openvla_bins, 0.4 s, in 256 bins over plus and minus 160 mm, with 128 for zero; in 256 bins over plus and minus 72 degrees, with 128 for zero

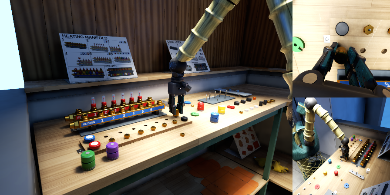R 157 65 900, 0 97 24, -94 8 -32, 29. Base. Camera 1218, 0 -97 -25

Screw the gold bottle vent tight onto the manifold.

106 74 142 128 128 128 0 128 128 128
